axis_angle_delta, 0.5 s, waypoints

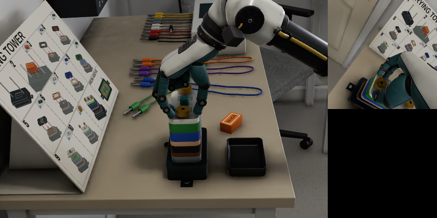R 574 -242 1002, 0 1 -100, 100 -9 0, 32, tips 15 23 124, 24 71 125, 6 70 125, -10 40 61, -22 39 56. Base. Camera 599 523 1441, 1 -87 -50, -100 3 -8

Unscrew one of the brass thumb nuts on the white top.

position: 0.2 0.2 -0.1; rotation: -0.01 0.01 -1.00 66.3; gripper: 2.2; thumb: 0.0 0.6 0.0; index: 0.0 -0.6 0.0; middle: 0.1 -0.5 0.1; ring: 0.0 0.0 0.4; little: 0.1 0.0 0.3
